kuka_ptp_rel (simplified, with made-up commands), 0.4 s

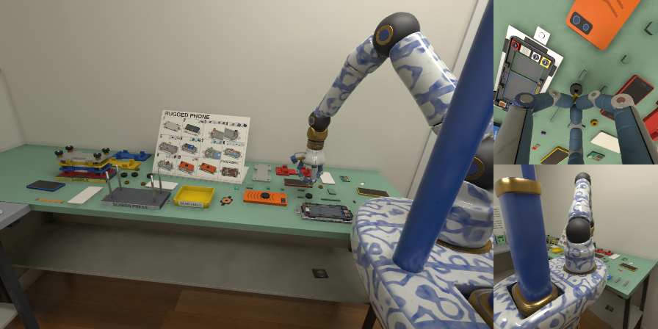R joints -39 38 -6 110 6 33 29, 424 246 70, 0 0 -100, 100 0 0, 3, tips 0 -12 133, 7 5 132, -7 5 133. Torso joints 589. Base. Camera -436 451 504, 92 4 -40, 7 -100 5

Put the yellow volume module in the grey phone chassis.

GRIP(0.2)
SET_base({forward -1.3, left -19.8, turn_left 0.10})
